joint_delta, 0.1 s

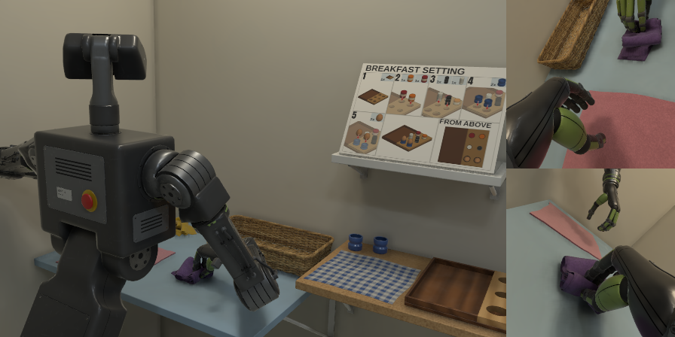R joints 25 19 -47 82 90 -47 -71, 417 59 27, 6 48 -88, 8 87 48, 6, tips 15 35 124, 22 57 127, 3 56 126, -13 50 123, -27 49 109. L joints 26 75 -47 104 89 -39 -28, 421 333 92, 1 -1 -100, -72 69 -1, 50, tips 15 -14 124, 21 -79 125, 4 -79 125, -13 -80 122, -27 -82 109. Torso joints 473. Base. Camera -708 -872 707, 81 53 -23, 55 -83 2

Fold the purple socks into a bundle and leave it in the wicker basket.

R500499498495498500499494t504536483i497475489m502487494r501498499l500501500 L501499500499500499500499t500500500i500500500m500500500r500500500l500500500 B500500500
